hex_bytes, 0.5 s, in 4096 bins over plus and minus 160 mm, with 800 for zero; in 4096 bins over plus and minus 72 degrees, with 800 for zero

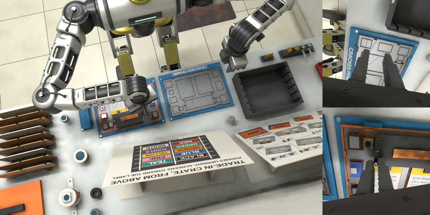R -90 961 294, 0 100 0, -85 0 -52, 8. L 225 878 426, 0 100 0, 24 0 -97, 25. Base. Camera 989, -2 96 29, 100 2 0

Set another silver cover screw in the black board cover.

7FC80382A800800800F04800800800800800800C5F800800800
